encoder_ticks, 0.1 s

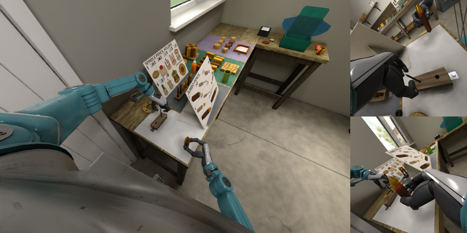R joints -1 4 -36 80 127 -14 -45, 370 88 88, 9 98 -19, 100 -9 1, 17, tips 16 29 124, 24 61 126, 6 61 125. L joints 53 42 -64 52 108 -63 -85, 503 311 79, -1 0 -100, -23 97 0, 18, tips 17 -24 107, 17 -69 108, 6 -44 74. Torso joints 420. Base. Head 25 53. Camera 103 31 668, 54 25 -80, 42 -91 0
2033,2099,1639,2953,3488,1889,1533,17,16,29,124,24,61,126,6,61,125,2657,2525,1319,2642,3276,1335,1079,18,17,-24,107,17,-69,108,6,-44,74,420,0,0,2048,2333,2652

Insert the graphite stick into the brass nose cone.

2033,2099,1639,2953,3488,1888,1533,3,17,50,117,22,49,121,5,53,121,2656,2524,1320,2639,3275,1336,1077,14,17,-26,106,18,-64,108,6,-44,74,420,0,0,2048,2332,2651
